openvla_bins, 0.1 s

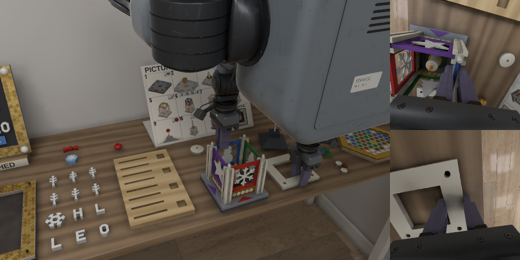R 343 158 1096, -2 83 55, 38 52 -77, 32. L 83 41 1023, -1 83 55, -39 -51 77, 14. Base. Camera 749, 2 -83 -55

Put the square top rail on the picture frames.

128 120 123 128 127 127 53 125 122 122 128 128 128 38 128 128 128
